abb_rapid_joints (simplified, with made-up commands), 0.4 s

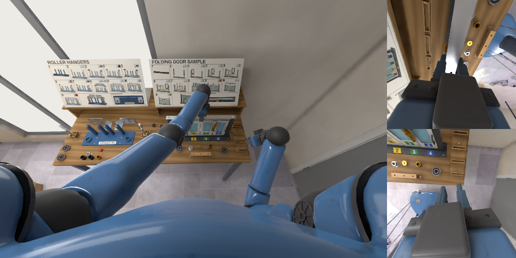R joints 20 -4 129 8 -104 -32, 441 -316 292, 39 0 -92, 25 -96 10, 26. L joints -26 49 40 0 -89 -64, 636 -49 235, 0 0 -100, -100 -1 0, 27. Torso joints 845. Base. Head 0 58. Camera 100 0 956, 53 0 -85, 0 -100 0
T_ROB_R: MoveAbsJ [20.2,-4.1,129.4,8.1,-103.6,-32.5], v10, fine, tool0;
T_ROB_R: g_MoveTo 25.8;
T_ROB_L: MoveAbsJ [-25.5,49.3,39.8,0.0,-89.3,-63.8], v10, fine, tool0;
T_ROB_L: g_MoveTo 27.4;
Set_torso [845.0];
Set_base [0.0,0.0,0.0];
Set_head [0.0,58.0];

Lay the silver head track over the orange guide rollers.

T_ROB_L: MoveAbsJ [-25.6,49.2,40.0,-0.1,-89.4,-63.8], v10, fine, tool0;
T_ROB_L: g_MoveTo 45.3;
Set_base [0.1,0.2,0.0];
